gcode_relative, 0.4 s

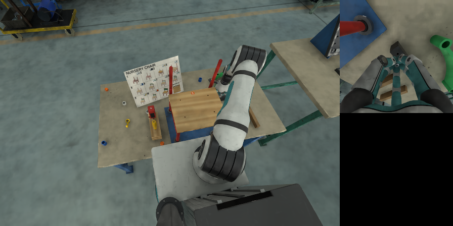R 574 -337 93, 0 0 -100, -1 -100 0, 1, tips 0 -8 146, 9 -3 146, 5 7 145, -4 7 145, -7 -2 146. Base. Head -12 62. Camera 7 171 1033, 46 -10 -88, -21 -98 0

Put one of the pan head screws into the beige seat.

G91 G1 X-44.2 Y-10.6 Z75.9 A-0.1 B-0.2 C1.0 S0.0
